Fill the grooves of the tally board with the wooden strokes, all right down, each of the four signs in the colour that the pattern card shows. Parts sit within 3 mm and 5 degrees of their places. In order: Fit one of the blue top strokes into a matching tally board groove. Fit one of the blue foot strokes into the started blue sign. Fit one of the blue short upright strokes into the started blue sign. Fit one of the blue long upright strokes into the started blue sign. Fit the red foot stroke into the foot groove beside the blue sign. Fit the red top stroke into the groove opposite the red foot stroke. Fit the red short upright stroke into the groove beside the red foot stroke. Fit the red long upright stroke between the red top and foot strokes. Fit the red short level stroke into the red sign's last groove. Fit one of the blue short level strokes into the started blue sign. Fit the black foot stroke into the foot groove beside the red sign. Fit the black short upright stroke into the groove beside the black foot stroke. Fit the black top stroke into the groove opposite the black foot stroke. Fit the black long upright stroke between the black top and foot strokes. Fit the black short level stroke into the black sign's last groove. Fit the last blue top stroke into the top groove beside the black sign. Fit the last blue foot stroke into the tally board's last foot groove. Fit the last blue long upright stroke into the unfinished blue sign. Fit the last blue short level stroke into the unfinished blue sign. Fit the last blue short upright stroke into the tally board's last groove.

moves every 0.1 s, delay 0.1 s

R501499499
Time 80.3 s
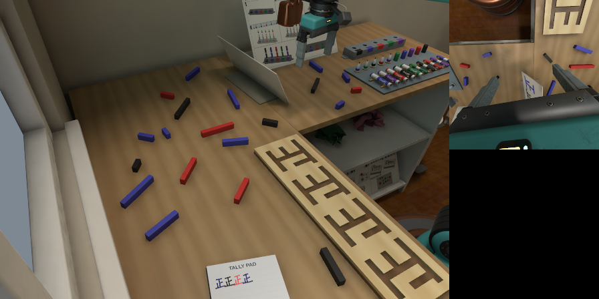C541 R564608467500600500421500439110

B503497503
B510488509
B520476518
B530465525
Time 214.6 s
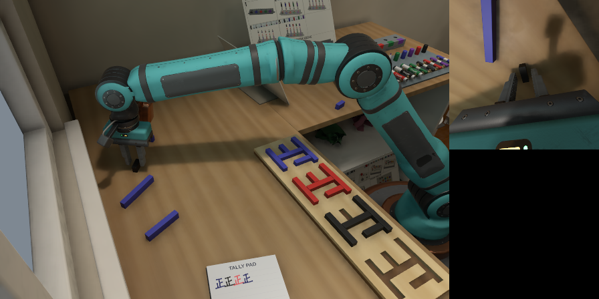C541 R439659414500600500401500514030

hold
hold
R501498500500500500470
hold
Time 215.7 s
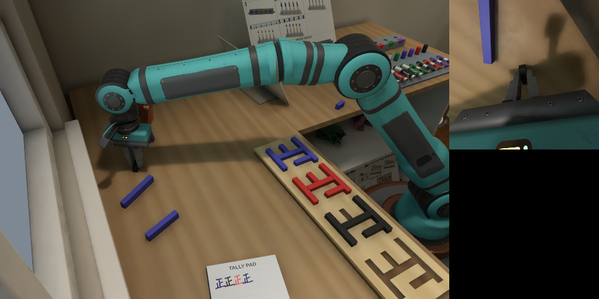C541 R439659414500600500401500514013

R528457491500496500500
R546464486500494500500
R559475481500493500500
R567486479500492500500
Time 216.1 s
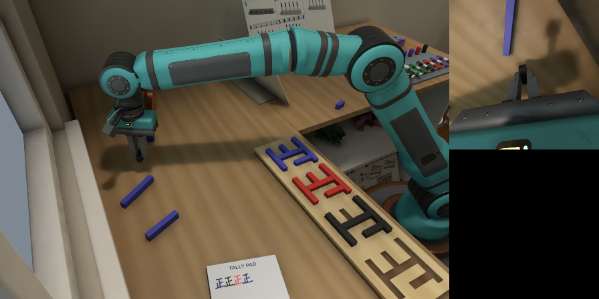C541 R448645411500600500400500510013

R570491478500491500500
R570493478500491500500
R571494478500491500500
R571494477500491500500
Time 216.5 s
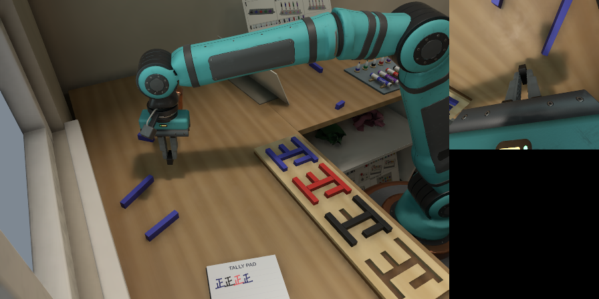C541 R471643403500600500400500500013

R571495478500491500500
R571496478500491499500
R570497478500491499500
R570497478500490499500
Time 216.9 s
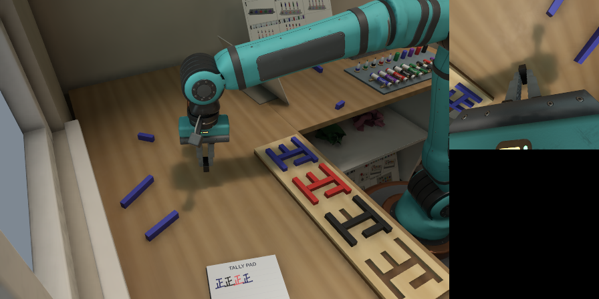C541 R494642395499600500401500490013

R571498478500491500500
R571499478500491500500
R571500478500491500500
R571501478500491499500
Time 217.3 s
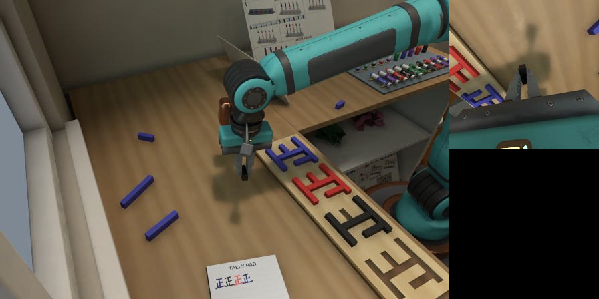C541 R517642387499600500402499479013

R570502478499491499500
R570502478499491499500
R570503478499491500500
R571504477500491500500
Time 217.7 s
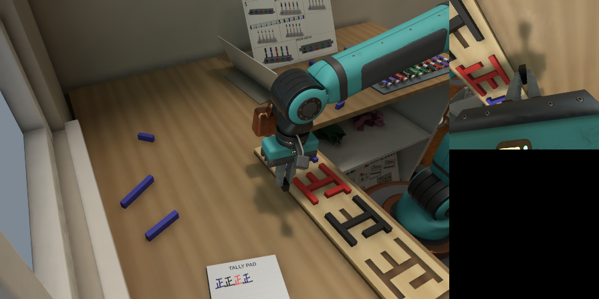C541 R540643379500600500405500469013

R570505478500491500500
R564507480500492499500
R556509483500493499500
R541512487499495499500
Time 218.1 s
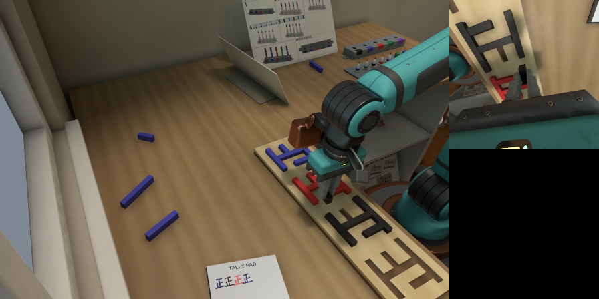C541 R560645372499600500408500460013

R527513491499496499500
R514509495
R506504498500499500500
R503500499
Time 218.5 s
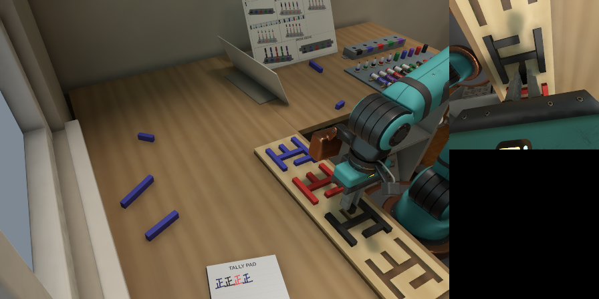C541 R570649368500600500410500456013

hold
hold
hold
R501501500
R502504500
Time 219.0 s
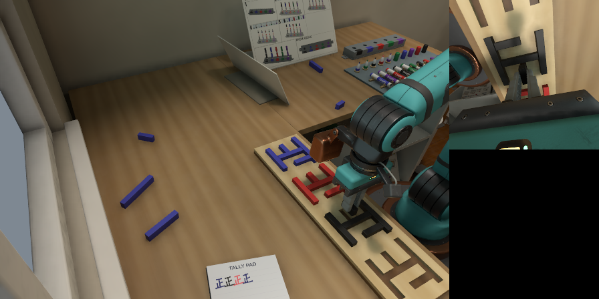C541 R571649368500600500410500455013

R502510501
R502514501
R501515500
R500513500
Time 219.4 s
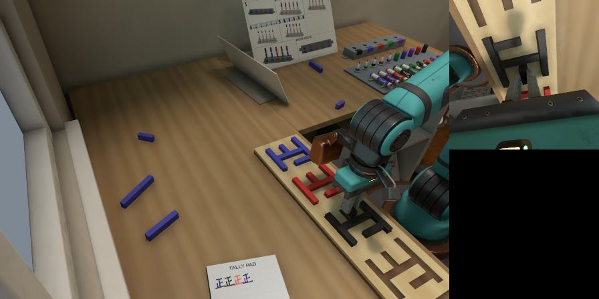C541 R571652368500600500410500455013

R501508500
R501504500
hold
hold
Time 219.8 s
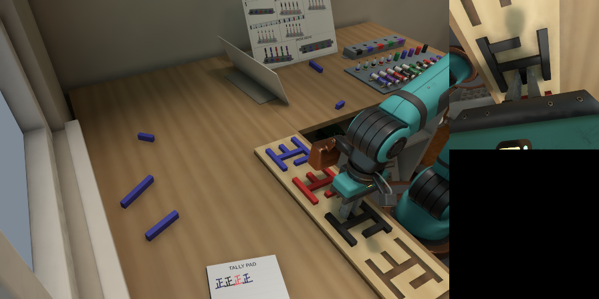C541 R571656368500600500410500455013

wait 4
R501500500
hold
hold
R501500500500500500517
hold
hold
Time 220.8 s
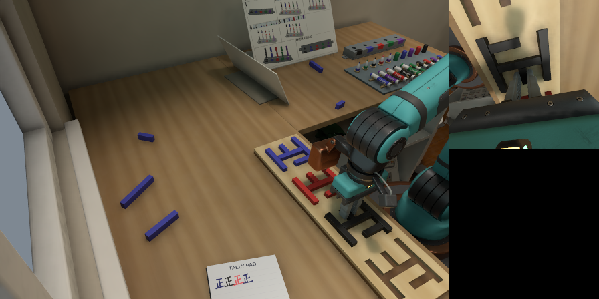C541 R571656368500600500410500455023

hold
R501492500
R500481500
R489471500500504501500
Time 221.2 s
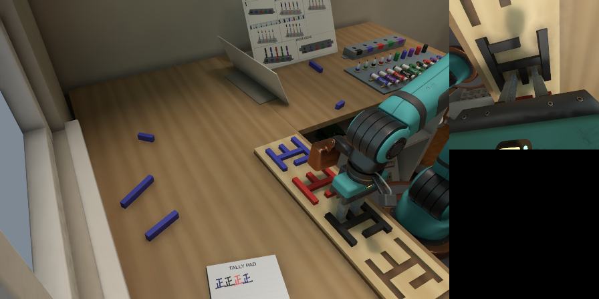C541 R571655368500600500410500455030

R472466500500510501500
R453470499499516501500
R439479499499520500500
R432488498499523501500
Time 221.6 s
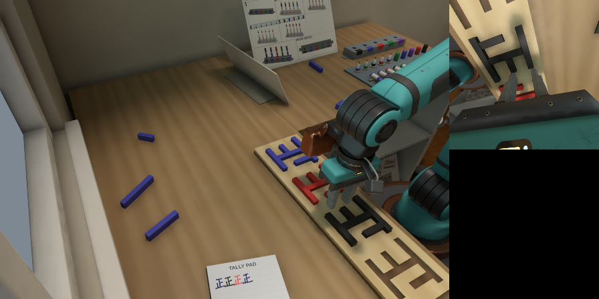C541 R561645368499600499406499466030

R428493498499524501500
R428495498499524501500
R428495499498524501500
R428496499498524501500
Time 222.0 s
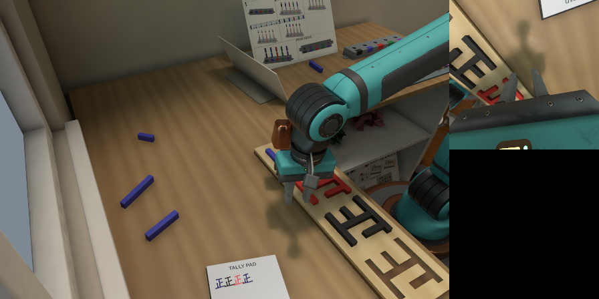C541 R537643368499600498400499493030

R428497499499524501500
R428499499499524501500
R428501499499524501500
R428502499498524501500
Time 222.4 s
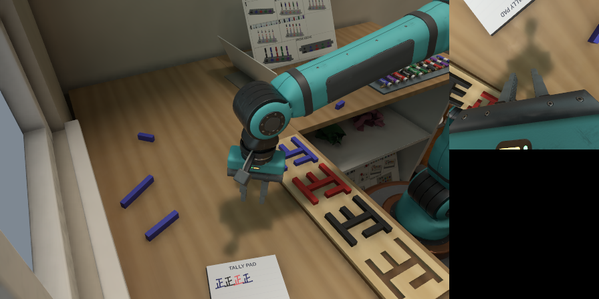C541 R512643368498600497402499521030

R428502499498525501500
R429503498498524501500
R429504498498524501500
R434509498498522501500
